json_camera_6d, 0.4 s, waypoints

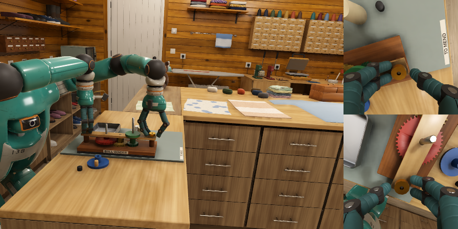R -323 49 931, -6 96 28, 43 28 -86, 30, tips 0 -24 146, 12 23 147, -12 23 146. L -70 67 929, -6 96 28, 93 15 -32, 29, tips 0 23 145, 12 -23 146, -12 -22 146. Base. Camera 1298, 6 -96 -28
{"right": {"position": [-0.323, 0.049, 0.931], "rotation": [0.899, -0.066, 0.432, 0.432, 0.281, -0.857], "gripper": 0.030, "thumb": [0.000, -0.024, 0.146], "index": [0.012, 0.023, 0.147], "middle": [-0.012, 0.023, 0.146]}, "left": {"position": [-0.070, 0.067, 0.929], "rotation": [0.353, -0.245, 0.903, 0.934, 0.155, -0.323], "gripper": 0.029, "thumb": [0.000, 0.023, 0.145], "index": [0.012, -0.023, 0.146], "middle": [-0.012, -0.022, 0.146]}, "base": [0.000, 0.000, 0.000]}

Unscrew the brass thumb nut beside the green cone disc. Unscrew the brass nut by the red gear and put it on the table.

{"right": {"position": [-0.321, 0.048, 0.931], "rotation": [0.884, 0.189, -0.427, -0.462, 0.221, -0.859], "gripper": 0.030, "thumb": [0.000, -0.025, 0.146], "index": [0.012, 0.023, 0.147], "middle": [-0.012, 0.023, 0.146]}, "left": {"position": [-0.071, 0.067, 0.928], "rotation": [0.958, -0.022, 0.285, 0.279, 0.287, -0.917], "gripper": 0.029, "thumb": [0.000, 0.023, 0.145], "index": [0.012, -0.022, 0.146], "middle": [-0.012, -0.023, 0.146]}, "base": [0.000, 0.000, 0.000]}
